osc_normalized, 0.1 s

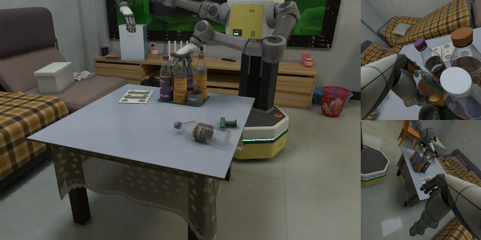R 434 -688 806, -3 0 -100, 39 92 -1, 99, tips 9 -7 133, 25 109 135, 6 109 135, -12 109 131. L 641 -53 660, 0 -3 -100, -91 42 -1, 63, tips 13 -17 134, 24 -99 138, 8 -94 135, -11 -94 131. Base. Camera 1716 892 1022, -68 -61 -40, -66 75 0

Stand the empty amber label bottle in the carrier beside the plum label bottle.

[0.000, 0.000, 0.000, 0.000, 0.000, 0.000, -0.92, 0.000, 0.000, 0.000, 0.000, 0.000, 0.000, 0.000, 0.000, 0.000, 0.000, 0.000, 0.000, 0.004, 0.004, 0.056, 0.000, 0.000, 0.000, -0.42, -0.007, 0.046, 0.000, 0.000, -0.023, -0.006, 0.000, -0.034, 0.000, 0.000, -0.017, 0.000, 0.000, 0.000, 0.000]
